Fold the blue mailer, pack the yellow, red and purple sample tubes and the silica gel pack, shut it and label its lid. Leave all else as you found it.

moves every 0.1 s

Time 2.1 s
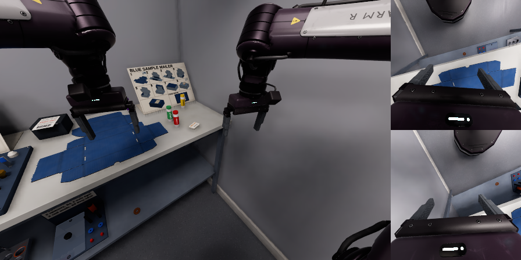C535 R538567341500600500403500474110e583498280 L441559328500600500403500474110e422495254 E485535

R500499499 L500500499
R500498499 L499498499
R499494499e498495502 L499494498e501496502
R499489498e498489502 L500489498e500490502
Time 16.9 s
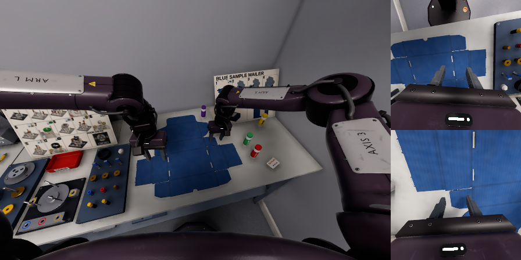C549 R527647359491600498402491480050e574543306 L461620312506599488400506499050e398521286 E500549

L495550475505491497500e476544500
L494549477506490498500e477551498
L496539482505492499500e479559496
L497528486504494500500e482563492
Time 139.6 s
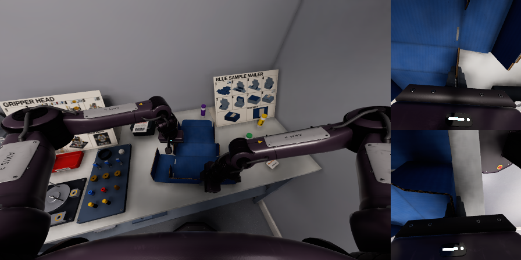C549 R505654303463592508497507400003e598556296 L473647351504598521400503504002e408559302 E500549

L500497496507500499500
L500495494513500500500
L500495493515500500500
L500495492514500499500
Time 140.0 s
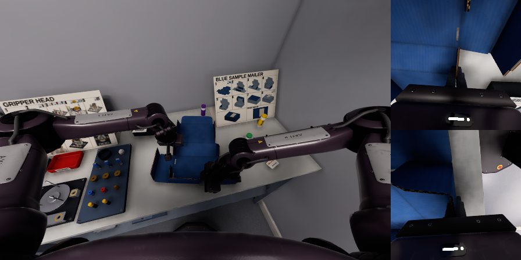C549 R505654303463592508497507400003e598556296 L473645349504593537400503505002e403560299 E500549

L500495488512500499500e490501492
L501496483509501500500e493499495
L502499480507501500500e495502496
L502502478505501500505e496503497
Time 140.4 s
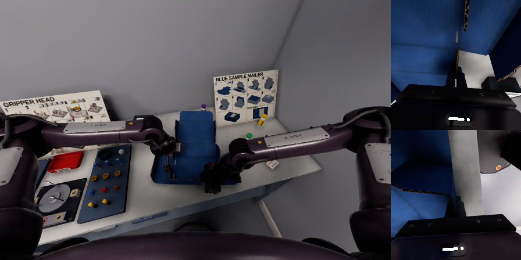C549 R505655302463593507498507400003e598556296 L472644344504585553400502504003e399561296 E500549

L502504477504502501500
L502507478502502501500
L502511478500502501500
L501514479
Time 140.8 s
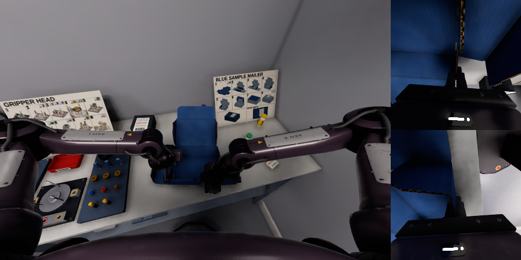C549 R505655302463593507498506400003e598556297 L472645337503580560400500505003e398563295 E500549

L502512485
L502508492
L502506496
hold
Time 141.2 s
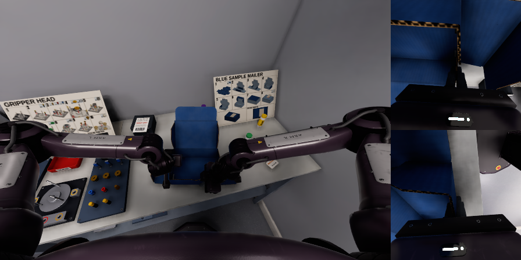C549 R505655302463593507498507400003e598556297 L472647333503581559400500505003e398564295 E500549

hold
hold
L502504498498501501508
hold
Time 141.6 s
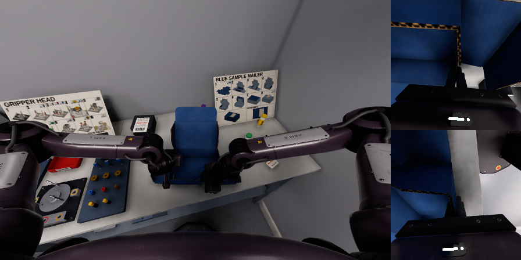C549 R505655303463593507498507400003e598556297 L472647333503581559400500505003e398564296 E500549

L502507498498501500500
L501511498
L501514498
L500516499
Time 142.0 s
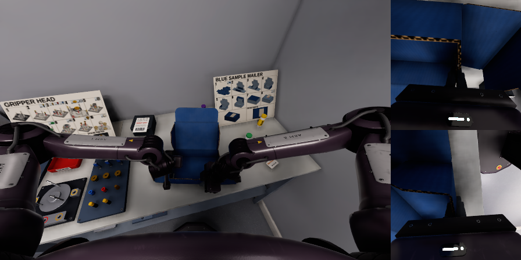C549 R505655303463593508497507400003e598556297 L472649333503581559400500506003e398565296 E500549

L500517500
L500516500
L500513499499500500500e504502501
R500500500500500500500 L500511498
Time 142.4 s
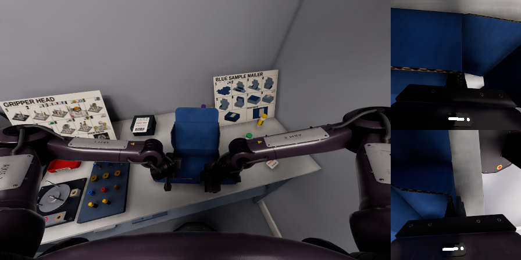C549 R505655303463592508497507400003e598556297 L472654333503581558400500505003e398567295 E500549

L500509499
L500509499
hold
hold
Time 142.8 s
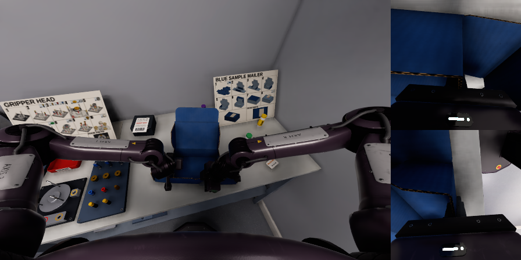C549 R505655303463593507497506400003e598556297 L472655333503583556400500505003e398567295 E500549

hold
R501498500501501500537 L500506499501500500490
R502496500501501500538
hold
hold
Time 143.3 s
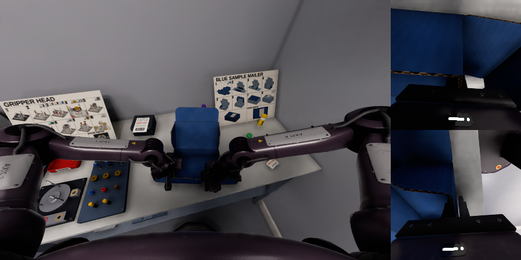C549 R506654303463593507497506400020e598556296 L473655333504583556400501505003e399567295 E500549

hold
hold
hold
R500497499
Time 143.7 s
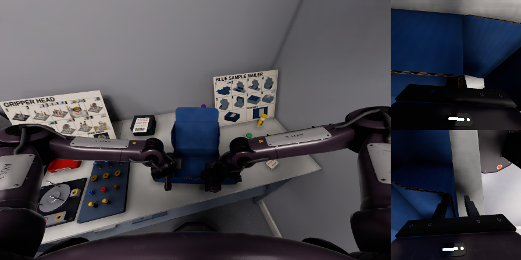C549 R506654303463592508496507400041e599556296 L472655333503583556400500505002e398567295 E500549

R505481498
R509464498
R511456498e514474487
R510454501500500499540e510471488
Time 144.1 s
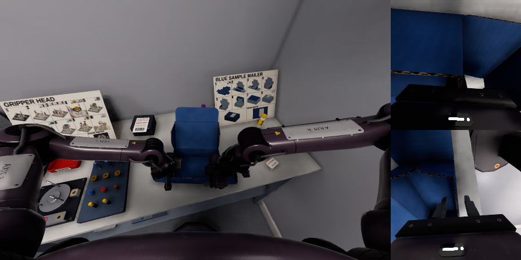C549 R510638303463592508496507400041e604548292 L472655333503583556400500505002e398567295 E500549

R504453511499500497540e502469494
R498453522499500495540
R494454530499500494540
R492456533498500493540
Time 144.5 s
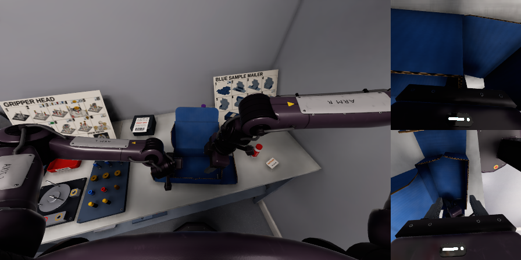C549 R509617313470595507497506400074e601535291 L472655333503583556400500505002e398567295 E500549

R491458535498500492540
R491459538499500492529e466470510
R491461540499500492500e462471509
R490464542499501492500e456472508
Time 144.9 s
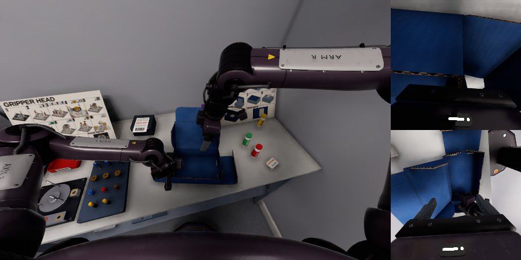C549 R505600331482598504497504400105e587522295 L472655333503583556400500505002e398567295 E500549

R489469544499501491500e447469505
R490473546499500490500e437469501
R490479548499500490500e429478499
R490484546499501491500e426491498
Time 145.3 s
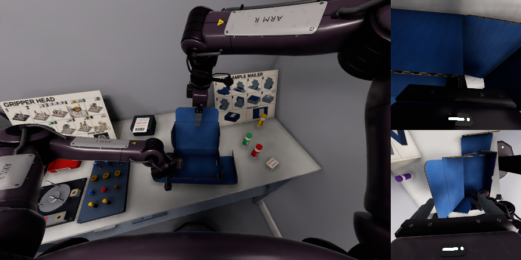C549 R501589351496600501497501400110e560510296 L472655333503583556400500505002e399567295 E500549

R493490530500501494500e449498497
R498496512e477499498
hold
R503500500
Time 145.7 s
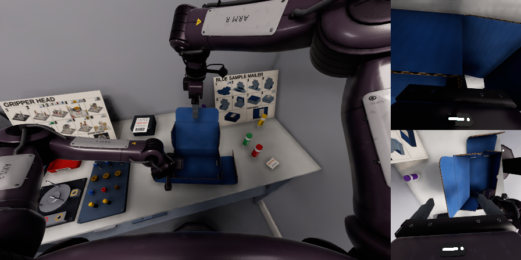C549 R500588357500600501496501400110e547509295 L473655333503583556400500505002e399567295 E500549

hold
hold
hold
hold
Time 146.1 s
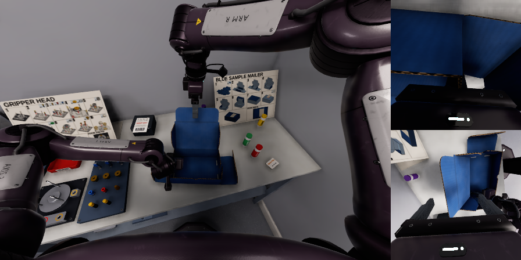C549 R499588357500600502496502400110e547509295 L473655333504583556400501505002e399567295 E500549

R502500498
R503501498
hold
hold
hold
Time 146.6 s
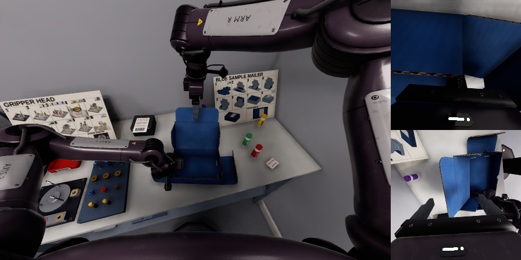C549 R500588357500600502496502400110e548509295 L472655333503583556400500505002e399567295 E500549

R501512498500499500500
R501525497
R501532498
R501530499501500500460
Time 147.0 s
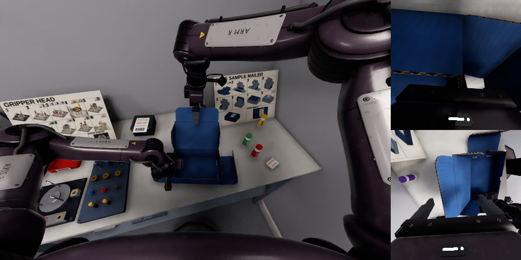C549 R500597356500600501497501400110e550513298 L472655333503583556400500505002e399567295 E500549

R501519499501500500460
R500506499500500500460
hold
hold
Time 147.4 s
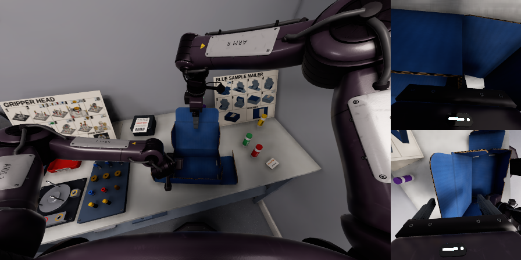C549 R500602356500600502497502400096e551515299 L473655333503583556400500505002e399567295 E500549

R501499499500500500460
R501499499500500500460
R501499499500500500460
R500500499500500501460
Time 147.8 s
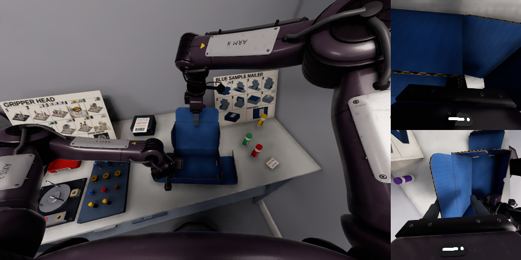C549 R500602356500600502497502400068e550515299 L472655333503583556400500505002e399567295 E500549

R500500499500500501460
R501500499500500500460
R501500499500500500461
hold
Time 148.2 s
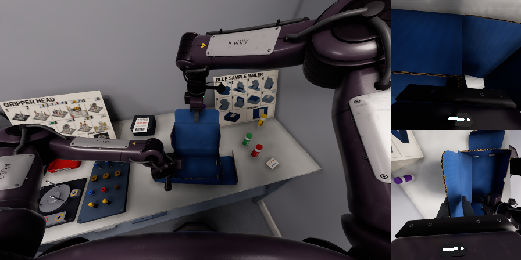C549 R500602356500600502497502400021e551515299 L473655333503583556400500505002e399567295 E500549

hold
hold
hold
R501500504502500500500
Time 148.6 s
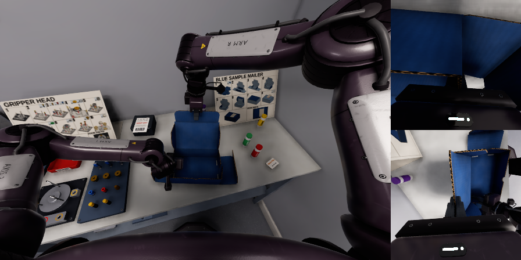C549 R500602356500600500497500400002e551515300 L473655333503583556400500505002e399567295 E500549

R502509515505500499500
R502520526509500499500
R503528527514500499500
R502533523518500499500e506512506
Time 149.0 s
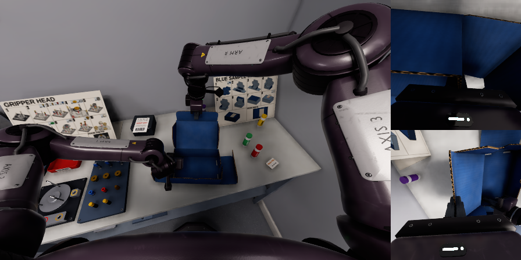C549 R500610365500599512497512401002e551520302 L473655333503583556400500505002e399567295 E500549

R502536516520500499500
R502537511521500498500
R502539505521500499500
R502538501521500499500e503526510
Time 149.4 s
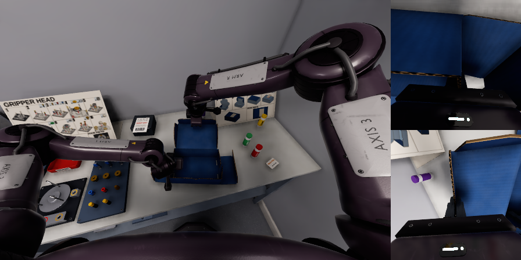C549 R500626371500590544497544410002e554525305 L473655333504583556400500506003e399567295 E500549

R501535497520500498500e504534511
R501530494520500499500e504536510
R501519493521500499500e503534508
R501509494520500499500e503531506
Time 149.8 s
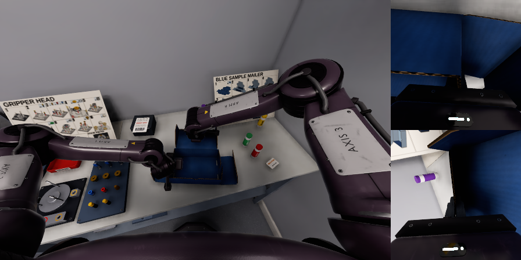C549 R500638370501571571498571429002e556539309 L472655333504583556400501506002e398567295 E500549

R501503495512500499500e503520503
R501499497502500499500e501506501
R500487499491500500500e507489498
R500475501483500500500
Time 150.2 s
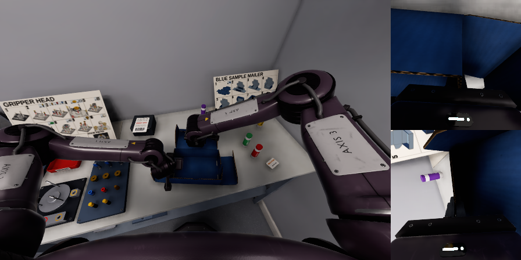C549 R501636369502567574498574433002e559542309 L473655332504583556400500506002e399567295 E500549

R500468500479500500500
R500468498478500500500
R500468496478500500500
R500469494479500500540e492481495
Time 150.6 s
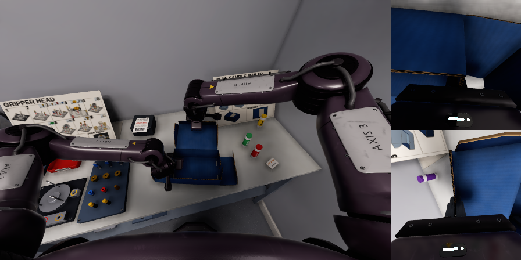C549 R500622369501588547497547412002e562534307 L472655332503583556400501505002e398567295 E500549

R499478494487500500540e491485496
R499488496497500500540e497493498
R500493497501500500540
R501492496501499500540
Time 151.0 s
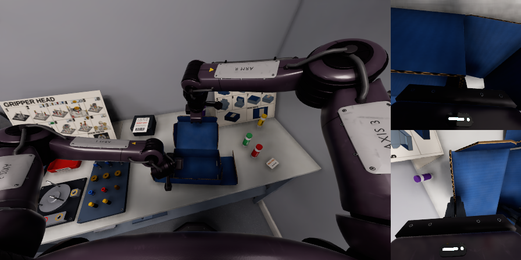C549 R500615367501593536497536407009e560529306 L473655333504583556400501505002e399567295 E500549

R501482492501499500540
R500471488500500500537
R500466487e503479491
R503467484500502501540e504474488
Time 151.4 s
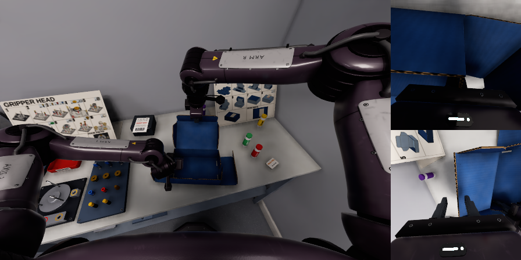C549 R500604363501593536497536407042e563522303 L473655333503583556400501505002e399567295 E500549

R516477473496512506540e522479486
R532489461491524512540e543488484
R540498456489530515540e554500483
R540504456488532516527e557512483
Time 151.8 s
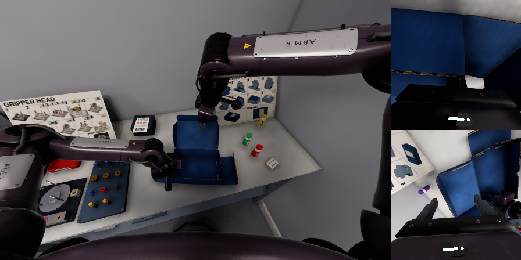C549 R512598348496596527464524410098e579516296 L473655333504583556400501505002e399567295 E500549

R537511459487532515500e555520483
R534516462486532514500e551524481
R531521466486533513500
R529526470486533512500
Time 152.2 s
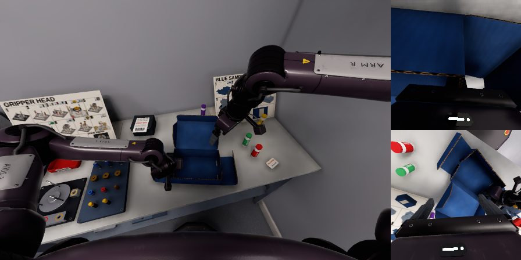C549 R527604331484598513423496437110e602526287 L472655333503583556400500505002e398567295 E500549

R526530474486532512500
R523534478485532511500
R520538484485531510500
R515538490487528509500
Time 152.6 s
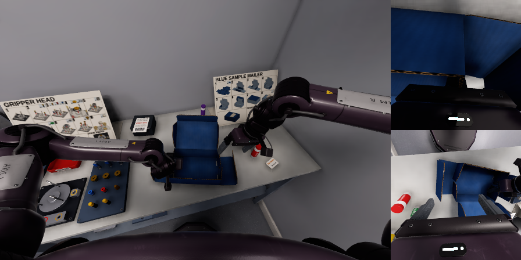C549 R537619322471596503406471484110e616540276 L472655333503583556400500505002e398567295 E500549

R509525495492518506500
R503510498497507502500
R500502499499502500500
hold
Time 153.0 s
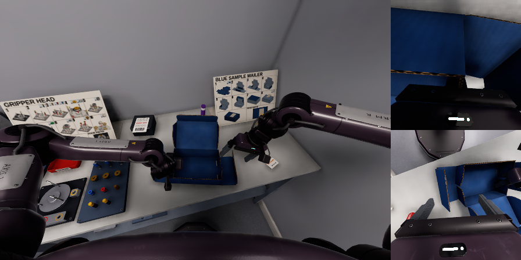C549 R540626321466594501406466503110e619545273 L472655333503583556400500505002e398567295 E500549

hold
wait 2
R498499500
hold
R498499500
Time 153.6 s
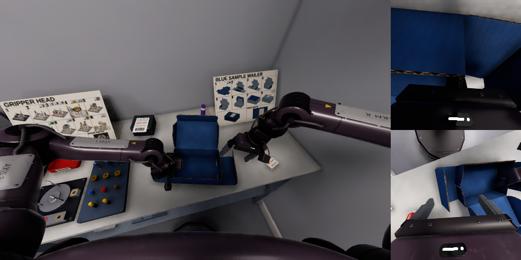C549 R539626321466594501406466503110e619545273 L472655333503583556400500505002e398567295 E500549

hold
hold
R498520499
R497540498500501500500
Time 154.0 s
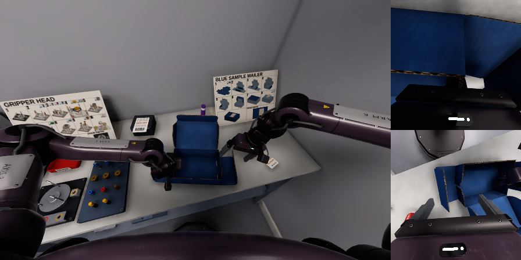C549 R539629321466594501406466503110e619546274 L472655333503583556400500505002e398567295 E500549

R497545498
R495539498e494512511
R494533498e493508512
R492526499
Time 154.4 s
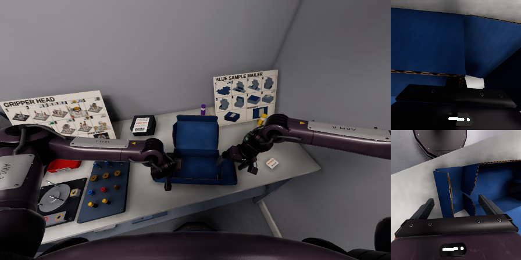C549 R537647320466594501406466504110e616552279 L472655333503583556400500505002e398567295 E500549

R490515500
R488503500501500501500
R489489500501500505500
R493480500500500509500
